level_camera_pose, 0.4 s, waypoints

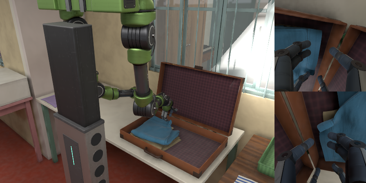R 207 827 1463, 10 96 28, -69 26 -67, 29, tips 0 -23 145, 12 25 146, -12 23 146. L 115 825 1544, 25 96 13, 56 -26 79, 41, tips 0 29 145, 12 -29 147, -12 -29 146. Base. Camera 1699, -1 39 92, 100 2 0
R552707616510596528431526433029t500500500i500500500m500500500 L529706636525596513556474579041t500500500i500500500m500500500 B500500500

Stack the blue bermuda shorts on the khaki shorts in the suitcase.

R549697613508597525430523432041t500493500i500504500m500506500 L526697633524596512557477579042t500501500
